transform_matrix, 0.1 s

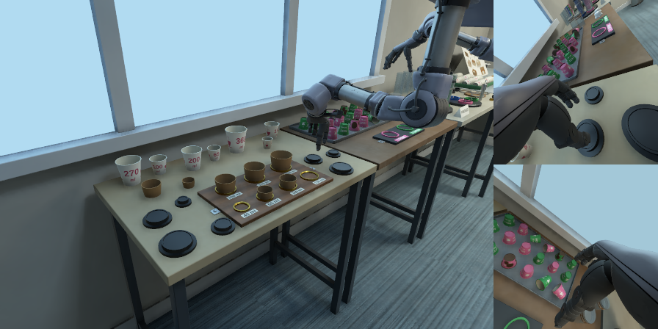R 403 -361 279, 0 0 -100, 100 0 0, 96, tips 15 -12 123, 26 105 124, 5 106 125, -16 106 122, -40 102 103. L 364 225 67, 0 0 -100, -46 89 0, 59, tips 15 -10 124, 24 -84 126, 5 -84 125, -11 -40 66, -27 -38 59. Base. Camera -306 1145 514, 69 -58 -44, -64 -77 0
right matrix: 0.002 1.000 -0.003 0.403 1.000 -0.002 -0.001 -0.361 -0.001 -0.003 -1.000 0.279; gripper: 0.096; thumb: 0.015 -0.012 0.123; index: 0.026 0.105 0.124; middle: 0.005 0.106 0.125; ring: -0.016 0.106 0.122; little: -0.040 0.102 0.103
left matrix: -0.890 -0.457 0.001 0.364 -0.457 0.890 -0.001 0.225 -0.001 -0.001 -1.000 0.067; gripper: 0.059; thumb: 0.015 -0.010 0.124; index: 0.024 -0.084 0.126; middle: 0.005 -0.084 0.125; ring: -0.011 -0.040 0.066; little: -0.027 -0.038 0.059
base: 0.000 0.000 0.000

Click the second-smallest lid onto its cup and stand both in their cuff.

right matrix: 0.002 1.000 -0.003 0.403 1.000 -0.002 0.000 -0.361 0.000 -0.003 -1.000 0.279
left matrix: -0.945 -0.329 0.001 0.360 -0.329 0.945 -0.001 0.175 -0.001 -0.001 -1.000 0.053; thumb: 0.015 -0.009 0.124; little: -0.027 -0.038 0.060
